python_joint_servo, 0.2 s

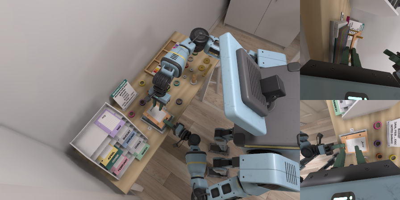R joints 125 24 -95 91 -82 74 2, 545 -41 214, 11 23 -97, 91 -42 0, 30. L joints 63 27 -86 106 128 53 6, 500 -17 51, 89 -46 -5, 5 -1 100, 8. Torso joints 413. Base. Camera 417 404 1224, 16 -42 -89, -98 -18 -9
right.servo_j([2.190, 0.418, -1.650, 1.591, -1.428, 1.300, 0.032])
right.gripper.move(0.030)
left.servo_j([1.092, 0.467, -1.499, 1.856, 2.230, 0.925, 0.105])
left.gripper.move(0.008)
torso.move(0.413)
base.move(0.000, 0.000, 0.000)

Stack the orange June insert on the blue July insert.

right.servo_j([2.190, 0.418, -1.649, 1.589, -1.428, 1.300, 0.031])
left.servo_j([1.097, 0.469, -1.501, 1.862, 2.270, 0.922, 0.089])
left.gripper.move(0.006)
